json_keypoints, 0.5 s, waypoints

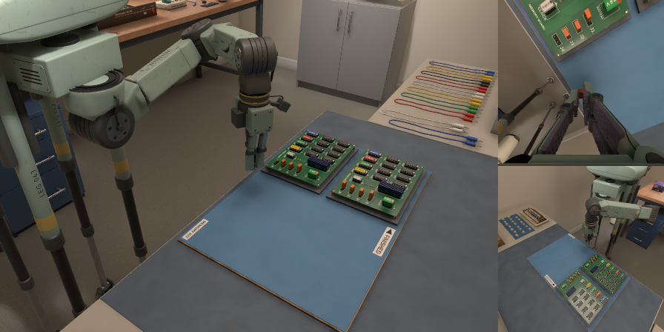R 568 99 89, 0 -1 -100, 78 -63 1, 6. Base. Camera 877 -584 585, -35 75 -56, 90 43 1
{"arm": {"points": [568.3, 100.0, 209.1, 558.2, 107.2, 89.0, 578.5, 90.7, 89.1]}, "base": [0.0, 0.0, 0.000]}

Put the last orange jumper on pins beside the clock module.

{"arm": {"points": [589.8, 197.6, 197.2, 580.1, 199.6, 77.2, 600.1, 196.0, 77.2]}}
